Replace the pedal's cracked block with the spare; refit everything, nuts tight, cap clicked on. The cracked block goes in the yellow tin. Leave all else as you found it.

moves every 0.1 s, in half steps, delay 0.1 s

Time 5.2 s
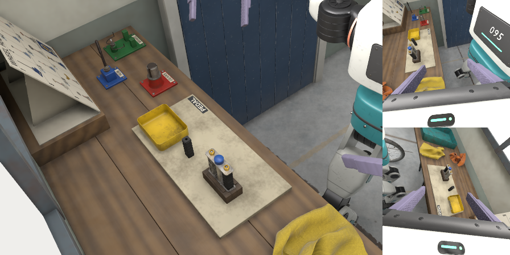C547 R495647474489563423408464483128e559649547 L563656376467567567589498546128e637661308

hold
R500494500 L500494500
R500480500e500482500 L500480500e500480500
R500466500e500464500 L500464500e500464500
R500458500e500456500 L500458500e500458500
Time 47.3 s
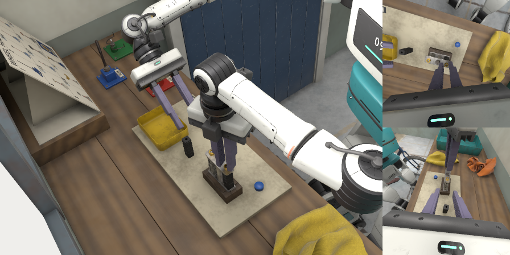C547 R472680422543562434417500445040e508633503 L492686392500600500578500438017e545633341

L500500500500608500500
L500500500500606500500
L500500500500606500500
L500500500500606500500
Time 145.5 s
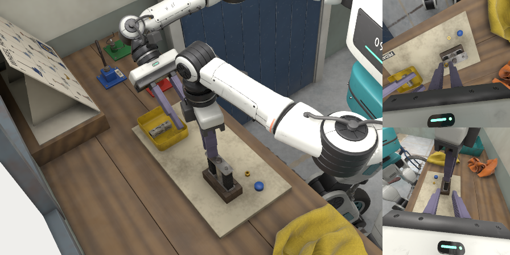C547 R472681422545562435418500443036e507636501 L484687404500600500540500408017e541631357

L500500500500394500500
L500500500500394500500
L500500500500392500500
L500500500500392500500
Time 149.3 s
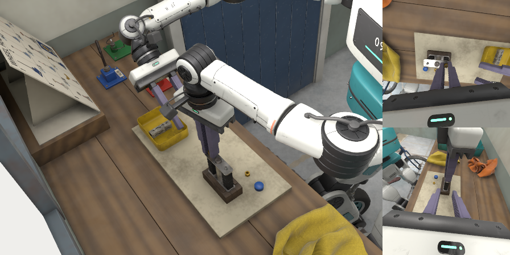C547 R472681422545562435418500443036e507635501 L484688404500600501425499566011e541631356

L500502500498606501500
L500500500500608500500
L500500500500608500500
L500502500500608500500
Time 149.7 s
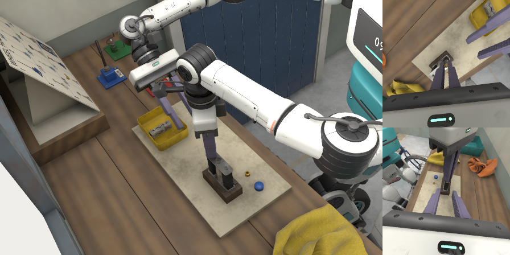C547 R472681422545562435418500443036e507635501 L484688404500600501506499600011e541631356

L500502500500608500500
L500502500500606500500
L498502501500606500500
L498502501500608500500
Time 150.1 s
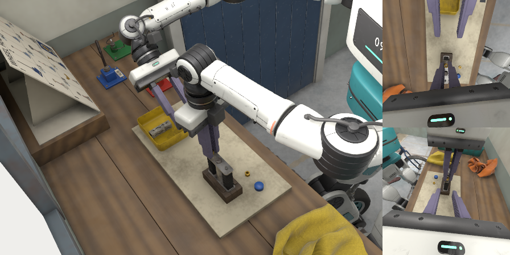C547 R472681422545562435418500443036e507635501 L484688404500600501576500565011e541631356

L498502501498608501500
L500502500498608501500
L500502500500608500500
L500502500500606500500
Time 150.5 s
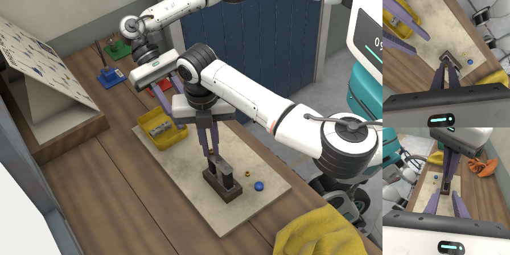C547 R472681422545562435418500443036e507635501 L484688404500600500599500489011e541631356

L500502500500606500500
L500502500500608500500
L500502500500608500500
L500502500500608500500
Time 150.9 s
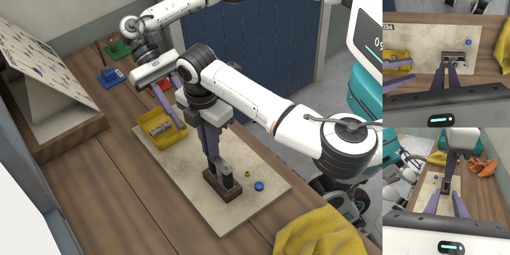C547 R472681422545562435418500443036e507635501 L484688404500600500561500421011e541632356

L500502500500606500500
L500502500500606500500
L500502500500608500500
L500502500500584500500
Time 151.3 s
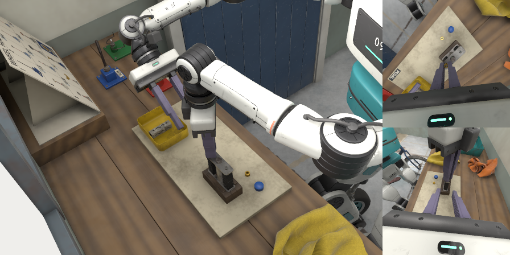C547 R472681422545562435418500443036e507635501 L484688404500600500486500401011e541632356

L500502500500540500500
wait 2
L500502500500500500510
L500502500500500500506
hold
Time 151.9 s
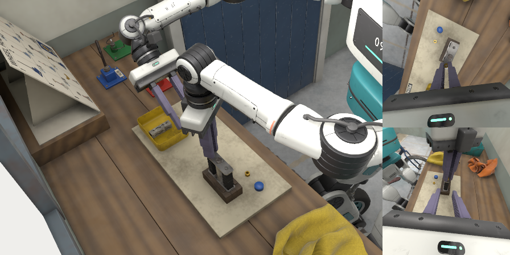C547 R472681422545562435418500443036e507635501 L484688404500600500458500409011e541632356

hold
hold
hold
L500498500
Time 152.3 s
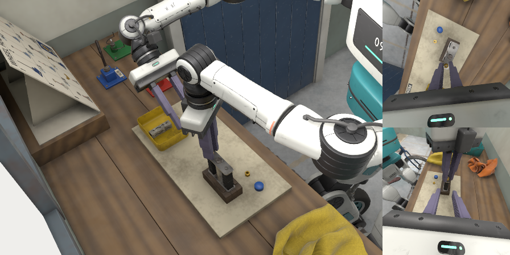C547 R472681422545562435418500443036e507635501 L484688404500600500459500409017e541632356

L500492500
L500486500500492500500
L500490500500456500500
L500496500500416500500
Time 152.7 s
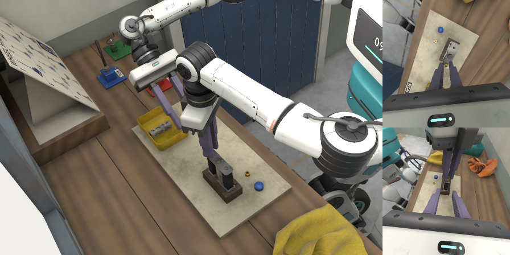C547 R472681422545562435418500443036e507635501 L484687404500600500465500406017e541631357

L500500500500396500500
L500500500500392500500
L500500500500392500500
L499500498500392500500
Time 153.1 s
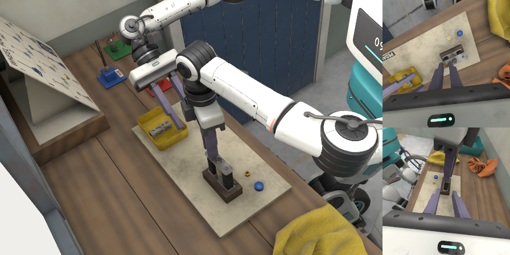C547 R472681422545562435418500443036e507635501 L484686404500600500540500408017e541631357

L500500500500394500500
L500500500500394500500
L500500500500392500500
L500500500500392500500
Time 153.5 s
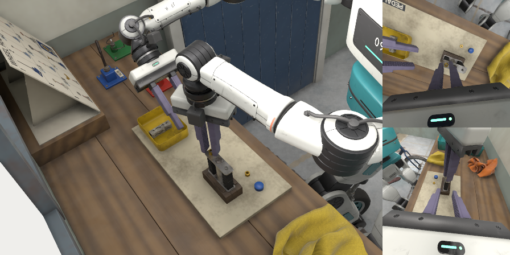C547 R472681422545562435418500443036e507635501 L484686404500600500589500455017e541630357

L500500500500394500500
L500500500500394500500
L500502500500392500500
L500502500500392500500
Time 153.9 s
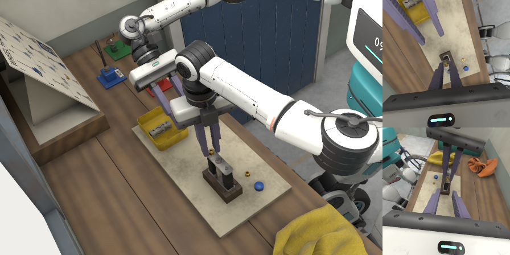C547 R472681422545562435418500443036e507635501 L484686404500600500590500543017e541630357

L500500500500392500500e498506501
L500498500500394500500
L501500502500394500500
L500500500500392500500
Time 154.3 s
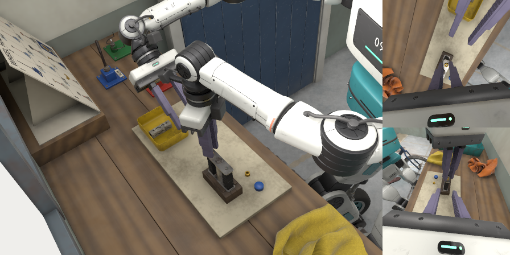C547 R472681422545562435418500443036e507636501 L484686404501600500532500595017e541631357

L500500500500392500500
L500500500500394500500
L500500500500394500500
L500500500500392500500
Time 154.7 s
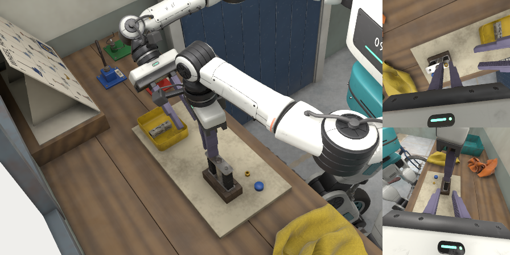C547 R472681422545562435418500443036e507636501 L484686404500600500454500589017e541630357

L500500500500392500500
L500500500500392500500
L500500500500394500500
L500500500500400500500
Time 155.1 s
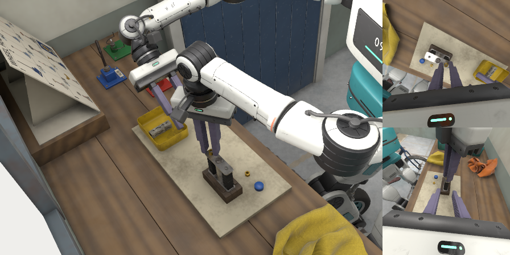C547 R472681422545562435418500443036e507636501 L484687404500600501404500527017e541629356

L500506500499438498500
L502512499499478498500
hold
hold
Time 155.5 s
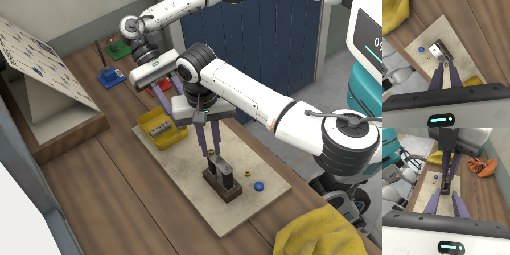C547 R472681422545562435418500443036e507636501 L484688404500600500401500490017e541630356

L500500500
hold
L500500500500500500483
hold
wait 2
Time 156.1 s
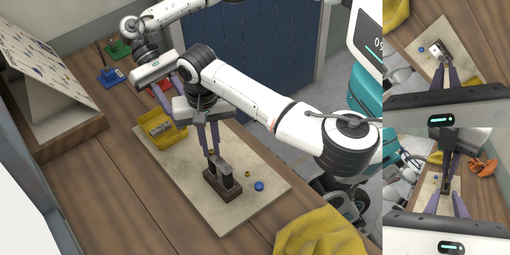C547 R472681422545562435418500443036e507636501 L484688404500600500401500490011e541630356

L500500500500508500500
L500500500500544500500
L500500500500584500500
L500500500500604500500
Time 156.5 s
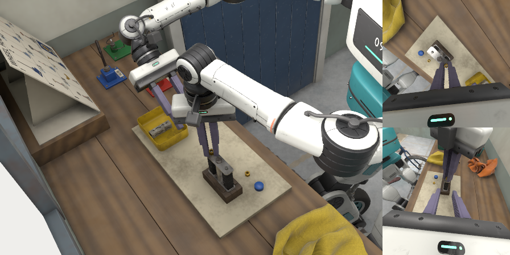C547 R472681422545562435418500443036e507636501 L484688404500600500401500513011e541630356

L500500500500606500500
L500500500500606500500
L500500500501608502500
L500500500501608502500
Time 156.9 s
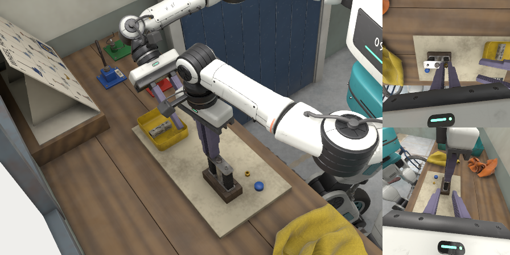C547 R472681422545562435418500443036e507636501 L484688404500600500440500580011e541630356

L500500500500608500500
L500502500500608500500
L500500500500606500500
L500500500500606500500
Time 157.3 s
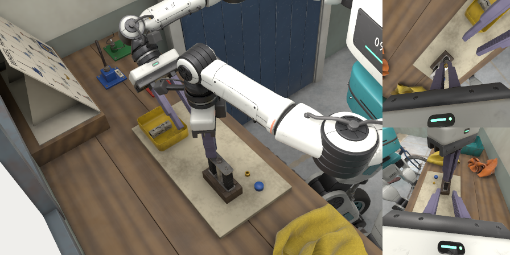C547 R472681422545562435418500443036e507636501 L484688404500600500516500599011e541631356

L500500500500608500500
L500500500500608500500
L500502500500608500500
L499502498500608500500
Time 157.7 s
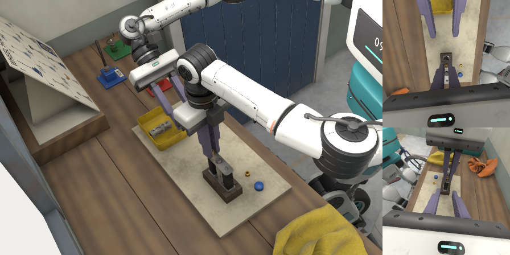C547 R472681422545562435418500443036e507636501 L484688404500600500582500557011e541631356

L499502498500606500500
L499502498500606500500
L500502500500608500500
L500502500500608500500
